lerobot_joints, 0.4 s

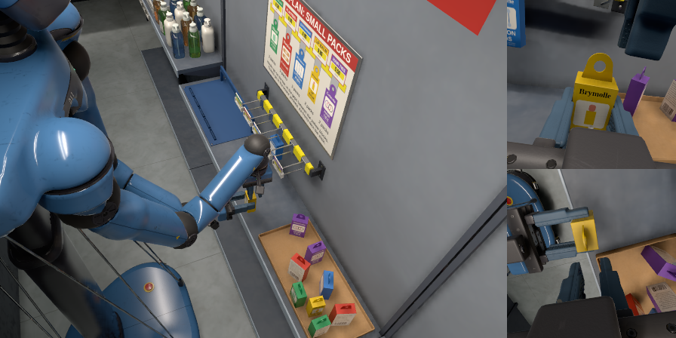R joints -27 23 89 0 -111 -59, 513 4 962, 1 0 -100, 100 -8 1, 22. L joints -37 -7 70 53 40 -46, 511 35 885, 99 -10 0, -10 -99 0, 41. Torso joints 760. Base. Camera 177 -697 1988, 28 59 -76, 93 -38 4
{"right_j1.pos": -26.9, "right_j2.pos": 22.7, "right_j3.pos": 88.7, "right_j4.pos": -0.3, "right_j5.pos": -110.9, "right_j6.pos": -58.5, "right_grip.pos": 23, "left_j1.pos": -37.1, "left_j2.pos": -6.8, "left_j3.pos": 70.4, "left_j4.pos": 53.4, "left_j5.pos": 40.1, "left_j6.pos": -46.1, "left_grip.pos": 43, "t1.pos": 759.9, "forward.pos": 0.0, "left.pos": 0.0, "turn_left.pos": 0.0}

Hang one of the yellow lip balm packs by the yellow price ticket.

{"right_j1.pos": -19.5, "right_j2.pos": 17.4, "right_j3.pos": 97.4, "right_j4.pos": -0.8, "right_j5.pos": -111.4, "right_j6.pos": -81.3, "right_grip.pos": 23, "left_j1.pos": -29.9, "left_j2.pos": -7.9, "left_j3.pos": 81.8, "left_j4.pos": 63.9, "left_j5.pos": 32.7, "left_j6.pos": -59.3, "left_grip.pos": 39, "t1.pos": 759.8, "forward.pos": 0.0, "left.pos": -0.1, "turn_left.pos": 0.0}
